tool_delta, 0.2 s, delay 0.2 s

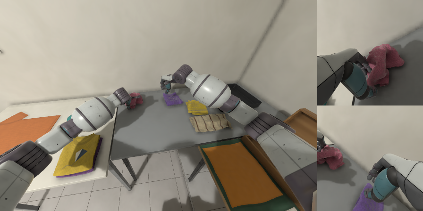R 50 460 693, -9 98 19, -41 -21 89, 29, tips 21 33 153, 30 82 155, 5 83 154. L -253 575 651, -7 98 17, 37 18 -91, 50, tips 21 -23 153, 30 -93 154, 6 -93 154. Base. Head -10 42. Camera 1415, 0 67 74, 100 0 0

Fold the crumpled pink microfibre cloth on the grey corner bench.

R500500500500500500501t500500500i500500500 L501501508500500500499t500500500m500500500 B500500500 E500500
